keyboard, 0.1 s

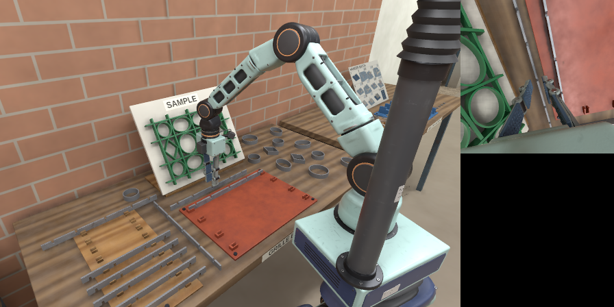R -69 596 901, -1 100 0, 67 1 -75, 27. Base. Camera 650, 0 48 88, 100 0 0

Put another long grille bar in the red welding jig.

> f8
